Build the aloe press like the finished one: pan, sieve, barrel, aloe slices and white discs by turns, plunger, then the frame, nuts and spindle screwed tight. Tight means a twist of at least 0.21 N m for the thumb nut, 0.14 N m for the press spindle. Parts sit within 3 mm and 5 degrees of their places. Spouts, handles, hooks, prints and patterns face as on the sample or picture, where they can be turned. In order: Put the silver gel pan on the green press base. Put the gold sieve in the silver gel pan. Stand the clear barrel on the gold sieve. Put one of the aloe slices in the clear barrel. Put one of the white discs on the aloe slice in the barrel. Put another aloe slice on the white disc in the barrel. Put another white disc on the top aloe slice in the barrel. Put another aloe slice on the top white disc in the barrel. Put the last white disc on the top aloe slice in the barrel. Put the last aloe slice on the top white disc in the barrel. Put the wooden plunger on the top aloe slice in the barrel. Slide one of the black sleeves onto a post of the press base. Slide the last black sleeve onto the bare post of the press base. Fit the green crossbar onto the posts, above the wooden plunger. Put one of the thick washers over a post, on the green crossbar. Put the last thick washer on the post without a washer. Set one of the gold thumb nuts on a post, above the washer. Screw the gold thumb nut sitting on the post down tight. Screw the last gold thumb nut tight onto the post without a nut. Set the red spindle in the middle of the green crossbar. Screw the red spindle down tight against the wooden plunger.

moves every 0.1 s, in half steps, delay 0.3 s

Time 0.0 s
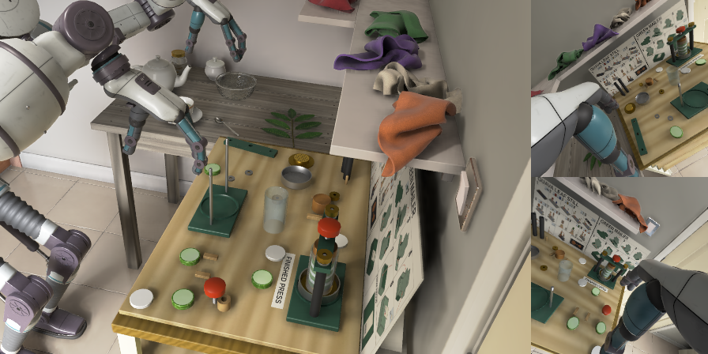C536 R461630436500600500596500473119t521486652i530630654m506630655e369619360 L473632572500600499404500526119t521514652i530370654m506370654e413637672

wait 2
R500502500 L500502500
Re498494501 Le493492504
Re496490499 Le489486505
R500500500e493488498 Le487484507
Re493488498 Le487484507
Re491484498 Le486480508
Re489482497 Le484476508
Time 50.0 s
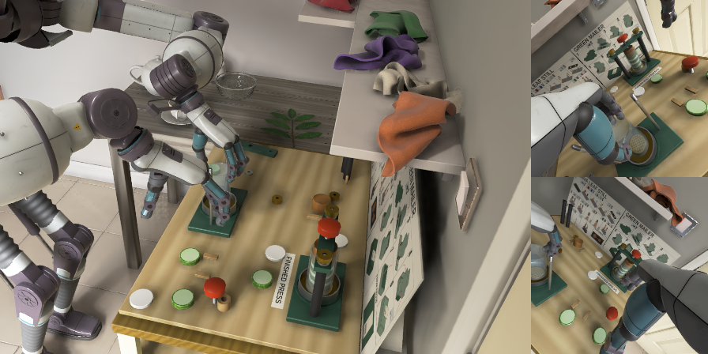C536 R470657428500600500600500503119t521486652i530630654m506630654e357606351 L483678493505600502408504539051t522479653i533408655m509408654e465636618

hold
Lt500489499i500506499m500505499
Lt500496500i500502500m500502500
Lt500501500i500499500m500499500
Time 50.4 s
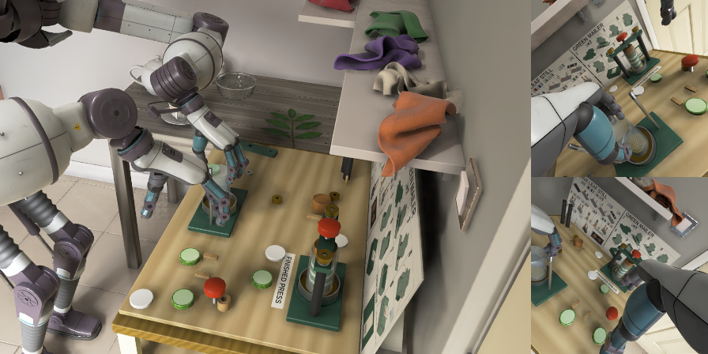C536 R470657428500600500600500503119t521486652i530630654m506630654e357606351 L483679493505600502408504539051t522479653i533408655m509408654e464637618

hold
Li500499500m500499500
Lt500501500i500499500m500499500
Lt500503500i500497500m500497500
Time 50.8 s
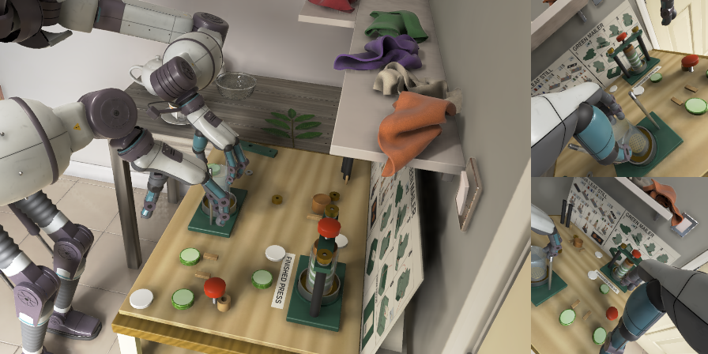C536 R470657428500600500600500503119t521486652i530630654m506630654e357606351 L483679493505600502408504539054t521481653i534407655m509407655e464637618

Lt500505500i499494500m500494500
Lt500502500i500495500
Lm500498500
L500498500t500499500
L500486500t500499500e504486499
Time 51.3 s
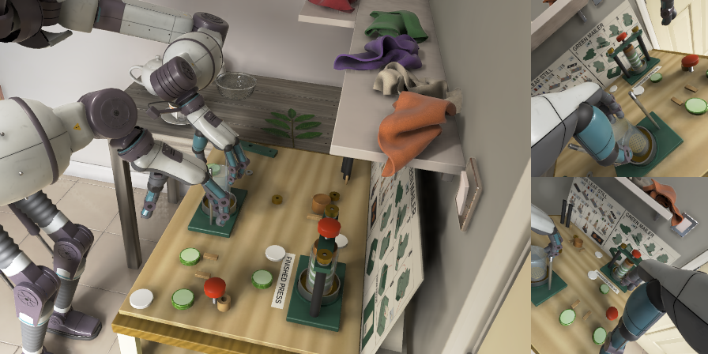C536 R470657428500600500600500503119t521486652i530630654m506630654e357606351 L483679493505600502408504539059t521483653i534404655m509404655e464637618

L500472502t500499500e506480499
L501464504e507478503
L501464512
L507466533
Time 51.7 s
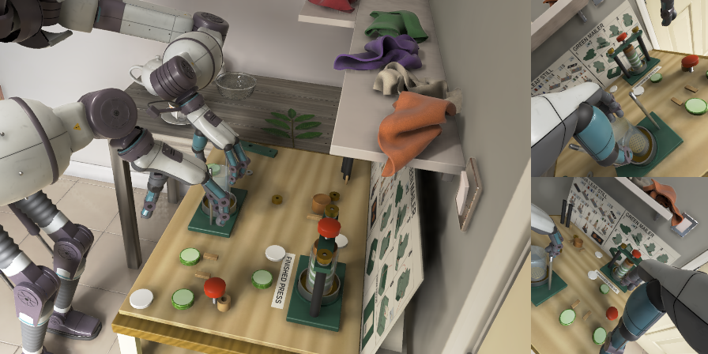C536 R470657428500600500600500503119t521486652i530630654m506630654e357606351 L483678493505600502408504539063t521484653i534400655m509401655e465636618

L516474560
L522476581500504500500
L527476594498506500500e447466602
L533478599498506502500e440460606
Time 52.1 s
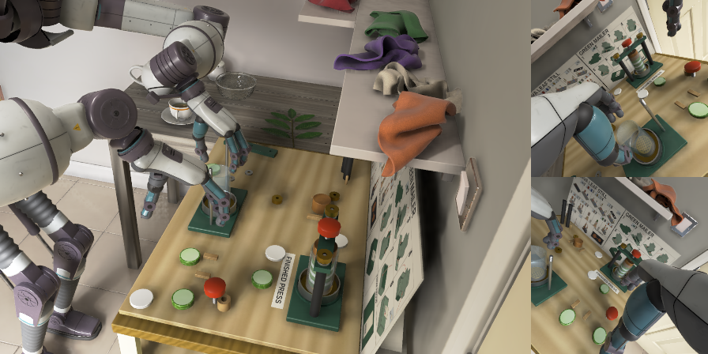C536 R470657427500600500600500503119t521486652i530630654m506630654e357606351 L483671495505600502408504539063t521484653i534400655m509401655e465631621

L535478599498508502500e434460599
L538480596498508502500e432464589
L540480598498506502500e430466581
L542482597498506502500e430470573
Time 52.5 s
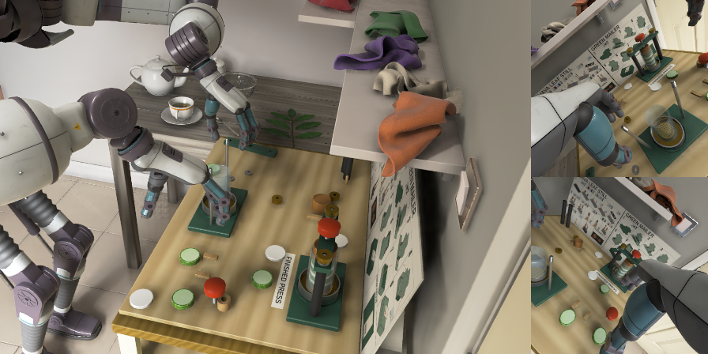C536 R470657428500600500600500503119t521486652i530630654m506630654e356606351 L489666513505600501409504541063t521484653i534400655m509401655e454625642

L542484597500508502500e433470566
L544484595500508500500e437472555
L545486592498506500500e439476549
L546488588498506502500e449476538
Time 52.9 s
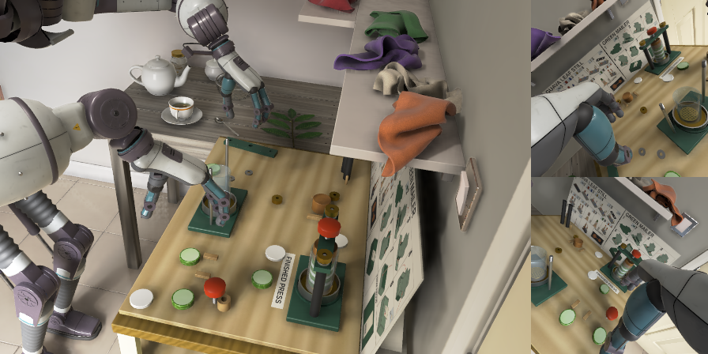C536 R470657428500600500600500503119t521486652i530630654m506630654e356606351 L497661534504600500411503546063t521484653i534400655m509401655e439617660

L544490578498506502500e460480530
L536490558
L523494538500502500500
L510498518
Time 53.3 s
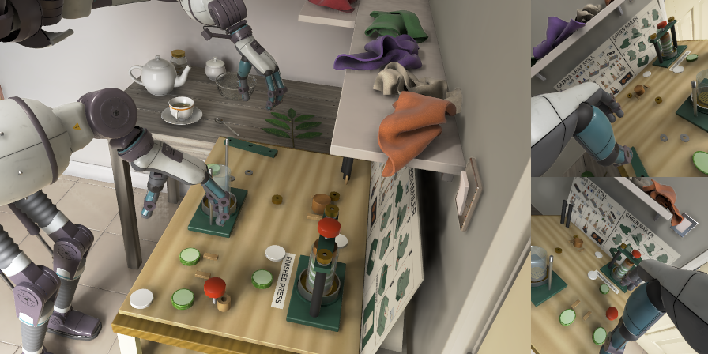C536 R470657428500600500600500503119t521486652i530630654m506630654e356606351 L508658557503600499415503552063t521484653i534400655m509401655e426612671

hold
hold
hold
Rm500499500
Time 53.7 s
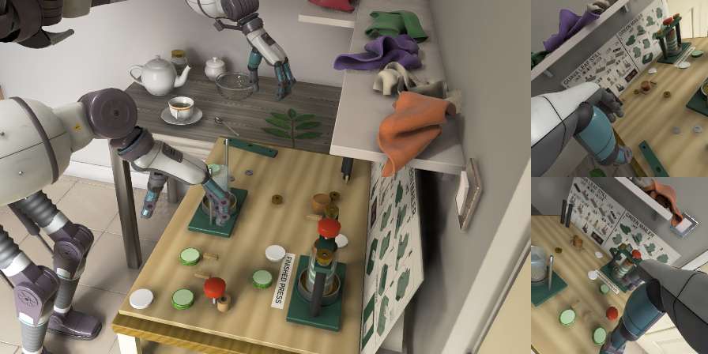C536 R470657428500600500600500503119t521486652i530630654m506630654e356606351 L513656566502600499416503554063t521484653i534400655m509401655e422610674

Ri497500500m500482500
Ri494500500m501443481
Ri493500499m502435457
Ri495500499m502452444
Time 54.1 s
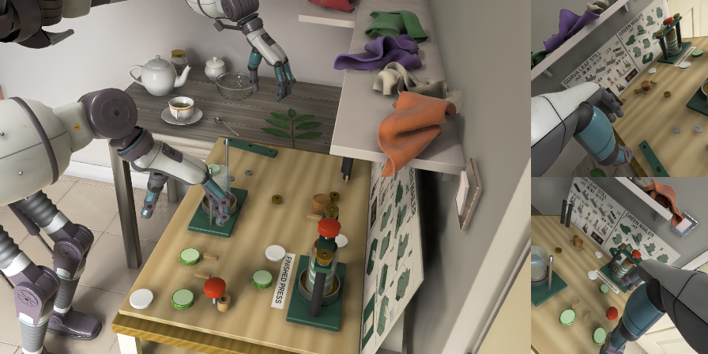C536 R470657428500600500600500503119t521486652i530630654m506629655e357606351 L513657566502600499416503554063t521484653i534400655m509401655e422610674

Rm502481460
hold
hold
hold
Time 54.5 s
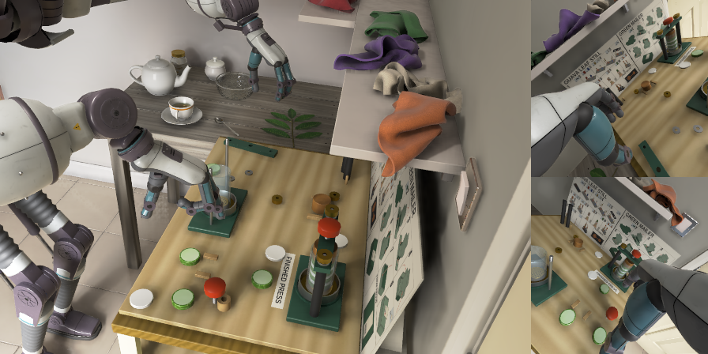C536 R470657428500600500600500503086t521486652i522629653m508557603e357606351 L513657566502600499416503554063t521484653i534400655m509401655e422610674

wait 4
R511512502t500501500i500493502
R526528504t500504501i500488502
R543550509t500507501i500487501 L502500500
R556564514t500509501i500488500
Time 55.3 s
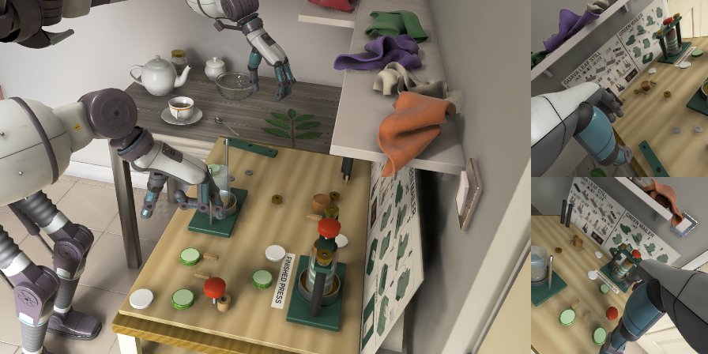C536 R470657428500600500600500503085t521486652i522629653m508554593e357606351 L513657566502600499416503554063t521484653i534400655m509401655e422610674

R567574514t500510500i500490500
R569576513500498498500t500510500i500490499e558530520
R568576511500492498500t500511500i500490493e554528521
R568574509499486496500t500511500i501490488e550532524
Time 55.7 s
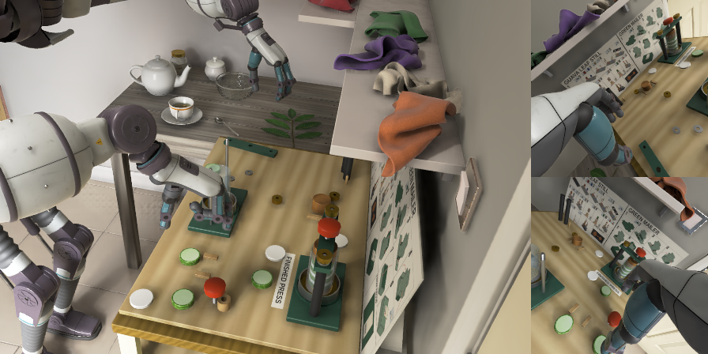C536 R477665429500600500600500503072t522492653i522615654m508554593e365611354 L513656566502600499416503554063t521484653i534400655m509401655e422610674

R568576509501486496500t500509498i501495492e549536526
R567578507501486496500t500510491i501496492e547536526
R565574506500486498500t502511484i501497493e547532526
R558564503500488498500t502510491i500499500m500500499e543526525
